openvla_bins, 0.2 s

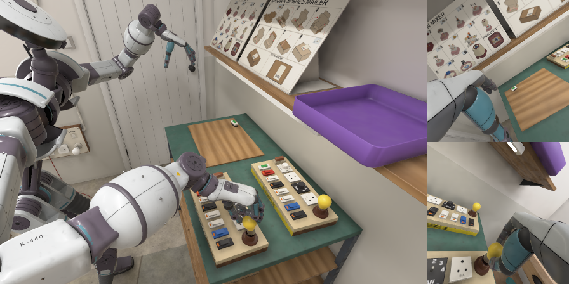R 108 235 697, 31 83 47, 92 -14 -35, 22, tips 23 28 153, 23 86 154, 8 56 79. L -178 -414 1198, 2 83 55, -96 18 -23, 119, tips 22 14 152, 30 -130 154, 6 -130 154. Base. Camera 727, -2 -83 -55

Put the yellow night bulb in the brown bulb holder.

128 130 130 128 128 128 15 128 128 128 128 128 128 128 128 128 128 128 128 128 128 128 255 128 128 128 128 128 128 128 128 128 128 128 128
